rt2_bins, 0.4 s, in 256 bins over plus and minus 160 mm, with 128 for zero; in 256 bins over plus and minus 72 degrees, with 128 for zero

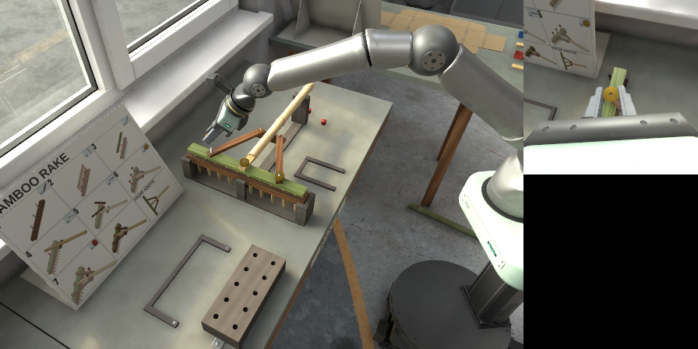R 811 -204 178, 58 -14 -80, -24 -97 0, 24. Camera 743 625 878, -6 -69 -72, -100 8 0

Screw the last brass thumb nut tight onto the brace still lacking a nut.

0 128 128 107 128 128 128 254
